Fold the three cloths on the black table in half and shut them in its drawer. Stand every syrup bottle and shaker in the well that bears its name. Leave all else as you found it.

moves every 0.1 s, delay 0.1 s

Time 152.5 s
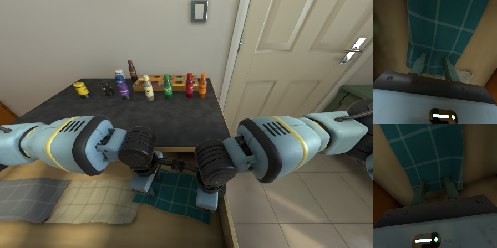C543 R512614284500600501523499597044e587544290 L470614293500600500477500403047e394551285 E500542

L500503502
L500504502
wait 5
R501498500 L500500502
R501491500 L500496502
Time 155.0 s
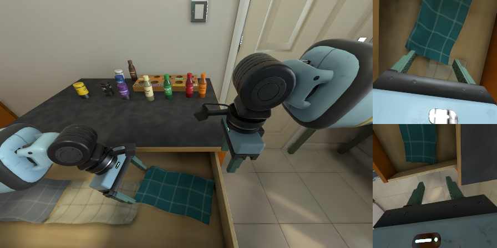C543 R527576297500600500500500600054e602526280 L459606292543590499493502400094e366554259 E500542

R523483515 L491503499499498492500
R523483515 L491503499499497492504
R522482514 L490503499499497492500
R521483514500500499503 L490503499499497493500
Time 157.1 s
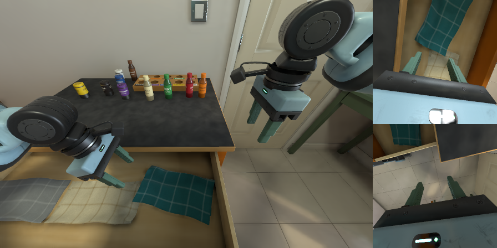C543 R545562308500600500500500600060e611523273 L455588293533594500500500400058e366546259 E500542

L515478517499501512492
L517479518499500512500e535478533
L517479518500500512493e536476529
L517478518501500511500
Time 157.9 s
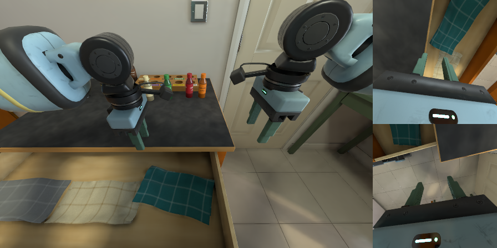C543 R545562308500600499500501600060e611524273 L467571307502600499500499400038e393530283 E500542

hold
hold
L500500500
B497502500
B492507500
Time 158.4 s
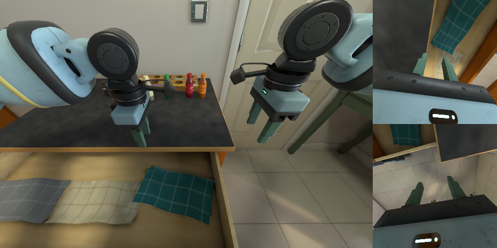C543 R545562308500600499500501600060e611524273 L468570308500600499500499400038e396528284 E500542

B486512500
B481517500
B475521500
B471525500
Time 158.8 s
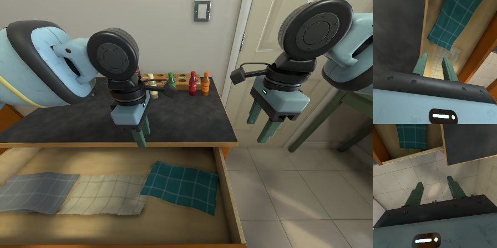C543 R545562308500600499500501600060e612524275 L468570308500600499500499400038e397528285 E500542

B467529500
B463532500
B460534500
B459535500
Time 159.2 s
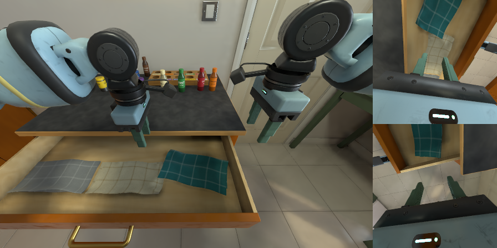C543 R545562308500600499500501600060e613524275 L468570308500600499500499400038e398528286 E500542

B457537500
B457537500
B457537500
B458536500
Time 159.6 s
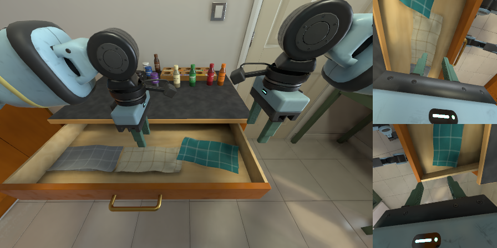C543 R545562308500600500500500600060e614524276 L468570308500600499500499400038e398528286 E500542

B459535500
B462533500
B465530501
B469527501
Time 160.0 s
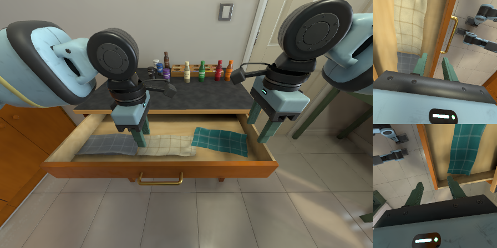C543 R545562308500600500500500600060e613524276 L468570308500600500500500400038e398528286 E500542

B474523500
B479519499
B483514500
B489509500
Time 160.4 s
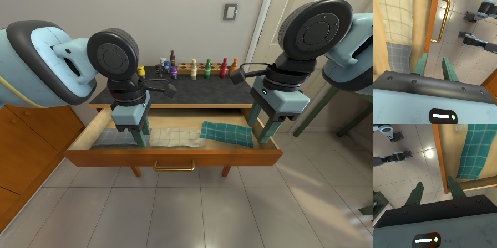C543 R545562308500600500500500600060e612524275 L468570308500600500500500400038e397528285 E500542

B495504500
hold
hold
hold
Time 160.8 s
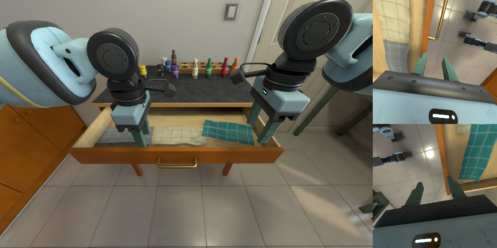C543 R545562308500600500500500600060e611524273 L468570308500600499500499400038e396528284 E500542

hold
hold
hold
L503503499502500499500
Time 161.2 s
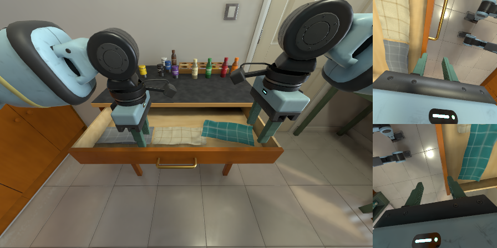C543 R545562308500600500500500600060e611524273 L468570308500600499500499400038e396528284 E500542

L506507497505500498500
L509512495508501498500
L512515494510501497500
L513516493511501496500
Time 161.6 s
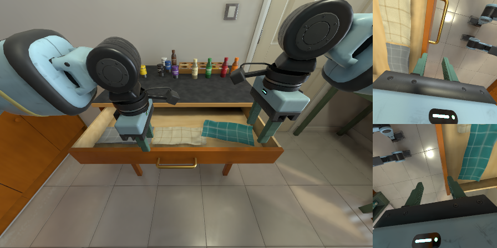C543 R545562308500600500500500600060e611524273 L471574306502600508499508400038e396529284 E500542

L513516493511501496500
L514517493511501497500
L514516493511501497500
L514516493511501496500
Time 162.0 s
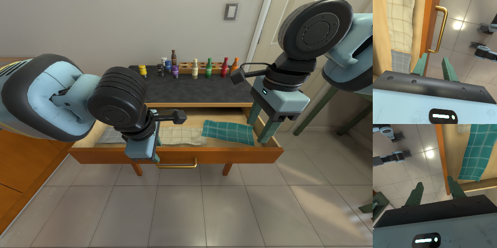C543 R545562308500600500500500600060e611524273 L477581303508597525498525403038e396532285 E500542

L514516493511501496500
L514516493511501496500
L514515493511501496500e509506505
L512516494511501496500
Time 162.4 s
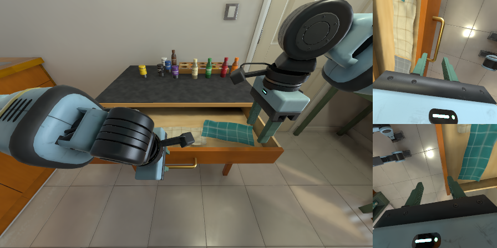C543 R545562308500600500500500600060e611524273 L483588300514591540499540409038e398536286 E500542

L511516496511501497500
L508516501511502497500
L505517505512503497500
L503517507512503496500
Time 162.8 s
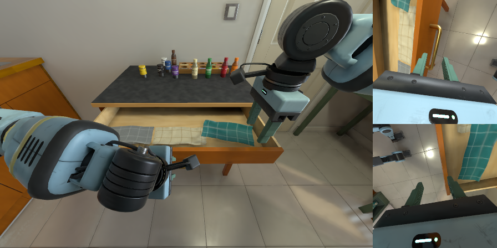C543 R545562308500600500500500600060e611524273 L487595300519582554499555417038e402541289 E500542

L503517507512502496500
L503516508512502497500
L503515509513502498500
L503512510513501499500e506512502
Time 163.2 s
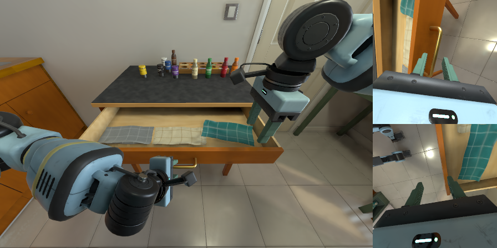C543 R545562308500600500500500600060e611524273 L489602303525570567500569428038e402549289 E500542

L504510511513501500500e509510503
L504509512513500500500
L504509511512500500500
L503506508510500500500
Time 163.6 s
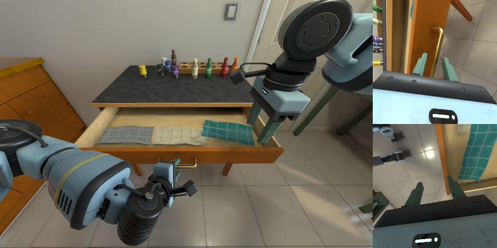C543 R545562308500600500500500600060e611524273 L490606308526555579500582443038e405555289 E500542

L502504505507500500500
hold
L500501501501500500500
hold
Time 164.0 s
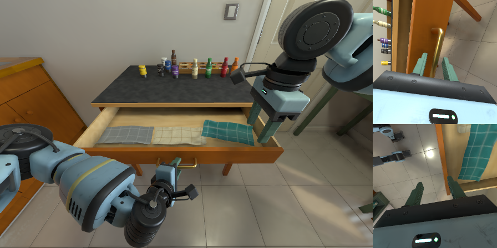C543 R545562308500600500500500600060e611524273 L491608310526548584500586450038e408558290 E500542

hold
L500500500500500500462
hold
hold
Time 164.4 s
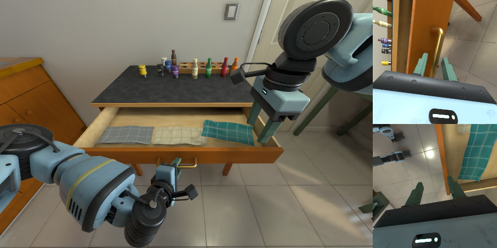C543 R545562308500600500500500600060e611524273 L491608310526548584500587450028e408559290 E500542

hold
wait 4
L500500502
L500500505
L500500511
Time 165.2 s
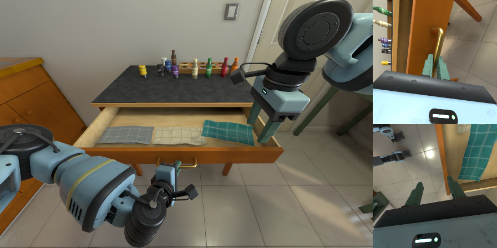C543 R545562308500600500500500600060e611524274 L491608310526548584500587450012e407559290 E500542

L500500518
L500500522
L500500523
L500500523
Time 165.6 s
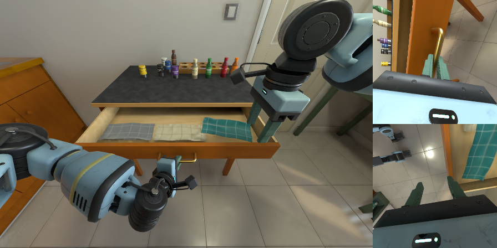C543 R545562308500600500500500600060e611524274 L491608317526548584500587450012e406558289 E500542

L500500523
L500500522
L500500522
L501500522
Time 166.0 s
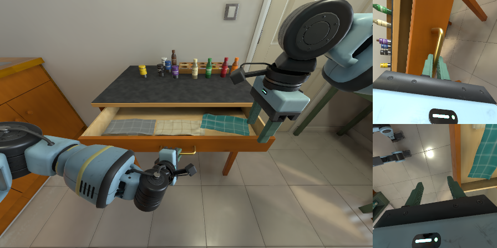C543 R545562308500600500500500600060e611524274 L491608325526548583500586450012e404556289 E500542

L501501523
L501501523
L500501522
L501501522
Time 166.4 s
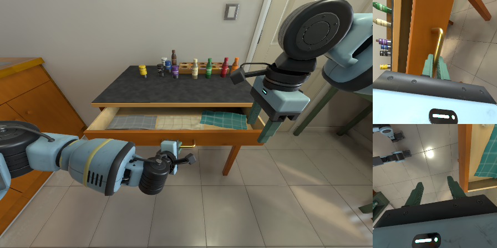C543 R545562308500600500500500600060e612524274 L491608334526548584500586450012e404556289 E500542

L501501522
L501501522
L501501522
L501501522
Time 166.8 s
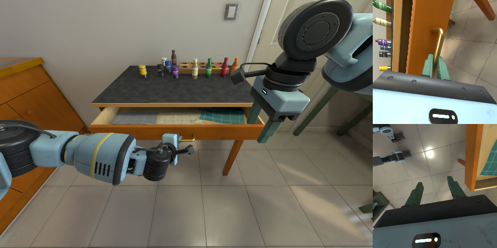C543 R545562308500600500500500600060e612524274 L491608343526548584500586450012e405555289 E500542

L501501522
L501501522
L501501522
L501501521
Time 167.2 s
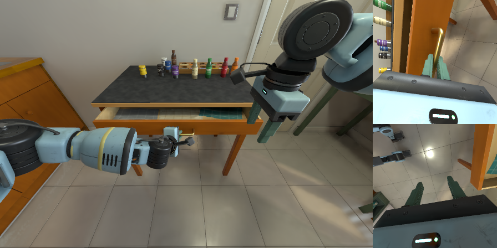C543 R545562308500600500500500600060e611524274 L491608351526548584500586450012e406555290 E500542

L501501521
L501501522
L501501522
L501501521
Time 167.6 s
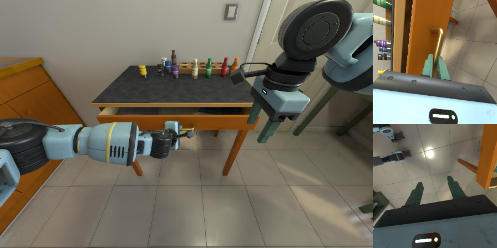C543 R545562308500600500500500600060e611524274 L491608360526548584501586450012e408555290 E500542

L501501521
L501501522
L501501522
L501502521
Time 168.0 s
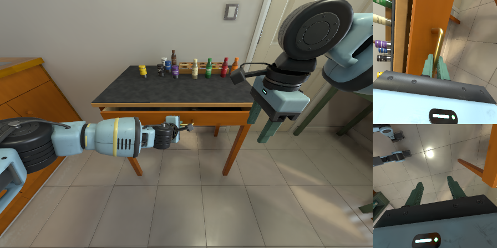C543 R545562308500600500500500600060e611524274 L491608369526548584501586450012e411555291 E500542

L501502521
L501502519
L501502515
L501502509
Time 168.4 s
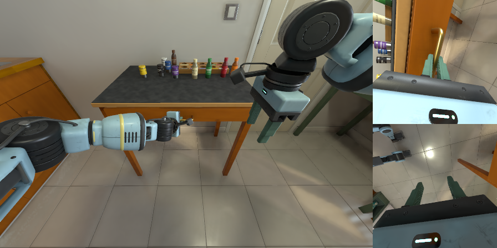C543 R545562308500600500500500600060e611524274 L491608377526548584501587450012e415555292 E500542

hold
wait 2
L501502502
L501502503
L501502504
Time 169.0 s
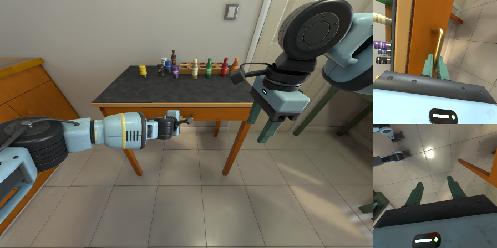C543 R545562308500600500500500600060e611524274 L491608378526548584501587450012e416556293 E500542

L501502505
L501502506
L501502506
L501502506
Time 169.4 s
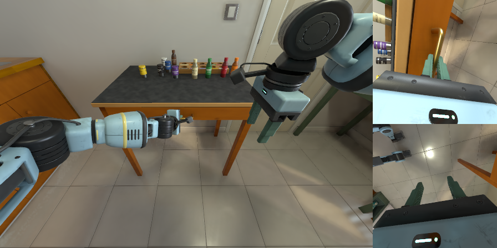C543 R545562308500600500500500600060e611524274 L491608379526548584501587450012e416556293 E500542

L501502505
L501502506
L501502506
L501502506
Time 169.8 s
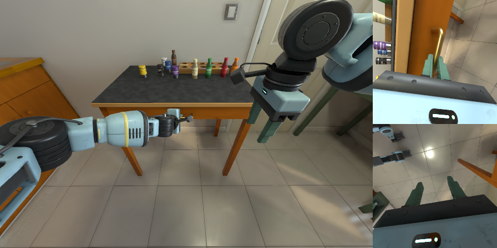C543 R545562308500600500500500600060e611524274 L491608381526548584501587450012e417556293 E500542

L501502506
L501502506
L501502506
L501502506
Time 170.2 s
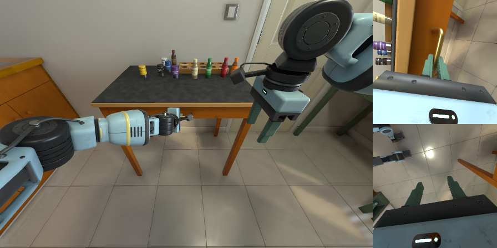C543 R545562308500600500500500600060e611524274 L491608383526548584501587450012e419556293 E500542

L501502506
L501502505
L501502505
L501502507
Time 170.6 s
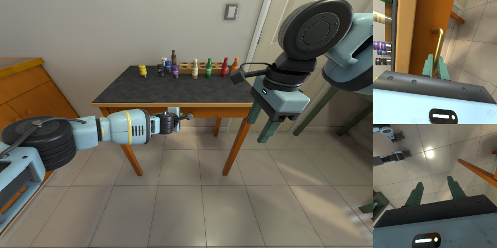C543 R545562308500600500500500600060e612524274 L491608385526548584501587450012e420556293 E500542

L501501508
L500501501500500500500
L501501501
hold
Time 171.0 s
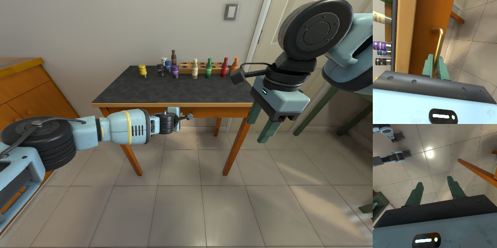C543 R545562308500600499500501600060e611524273 L491608384526548584501587450012e419556293 E500542

hold
hold
hold
L500500500
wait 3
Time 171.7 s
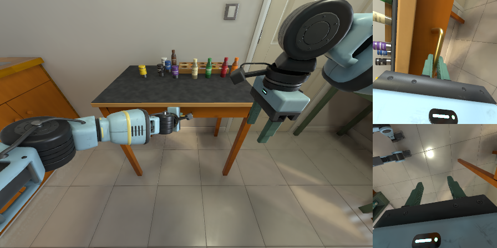C543 R545562308500600500500500600060e611524273 L491608384526548584501587450012e419556293 E500542

hold
L500500500500500500524
hold
hold
hold
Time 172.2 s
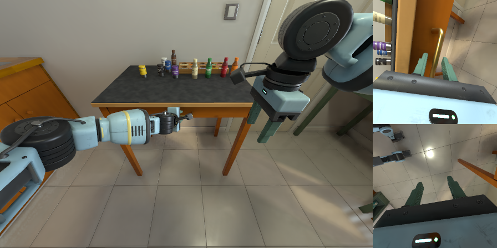C543 R545562308500600500500500600060e611524273 L491608384526548584501587450036e419556293 E500542

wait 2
R500500500500502500500 L499498495500500501500
R500499501501505501500 L498494489500500501503
R501498502502508502500 L495489481
R501498502502510502497 L492485476
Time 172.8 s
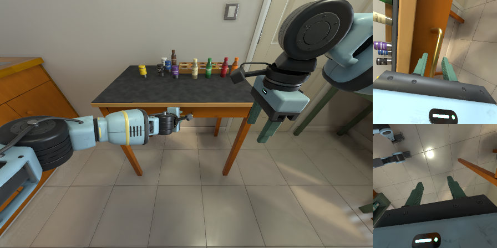C543 R545562308500600500503500600060e612524273 L490607382526548584500587450036e417555293 E500542

R501498502502512502500 L490484476498497498500
R501498502502512502500 L490485479496493495500
R502498503502512502500 L490486482494490493500
R502498503502513502500 L490487485493488493500e492490498
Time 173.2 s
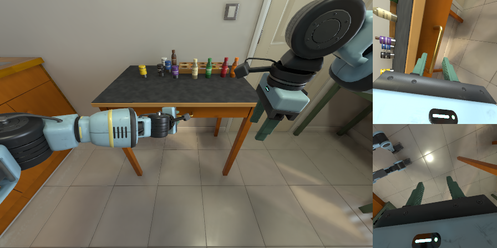C543 R546561309497600504520497598057e613524272 L487600372523550584506585448039e408552291 E500542

R502498503502513502500 L490487487493487492500e495489499
R502498503502513502500 L490486487493487492500
R502498503503513502497 L489486486493487492500
R502498503503513502500 L489487486493487492500
